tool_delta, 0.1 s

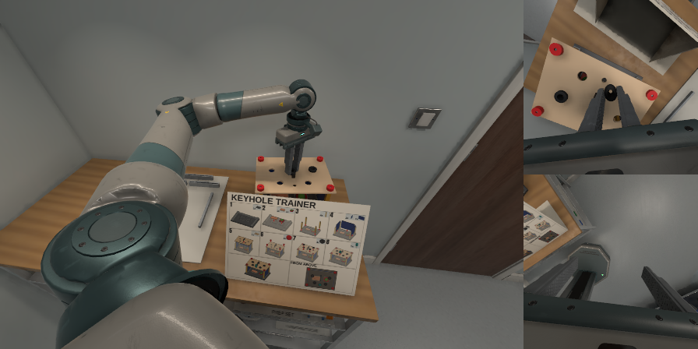R 462 215 21, 0 100 0, 68 0 -74, 128. L 106 464 560, 0 100 -1, -83 -1 -56, 24. Base. Head 47 41. Camera 717, 0 66 75, 100 0 0

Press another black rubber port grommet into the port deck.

R500500500500500500500 L524444520501499499476 B500500500
